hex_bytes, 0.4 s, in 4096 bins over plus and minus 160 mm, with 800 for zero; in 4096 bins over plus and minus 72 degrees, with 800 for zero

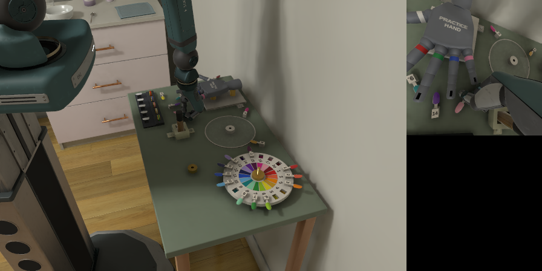R -90 704 951, -58 80 17, 77 60 -22, 0, tips 46 48 118, 21 48 121, 5 34 82. Base. Camera 1517, -1 64 77, 100 2 0

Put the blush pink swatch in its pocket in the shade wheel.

7F273F6C67FF81681CFFF800800800800800800800800800800800800
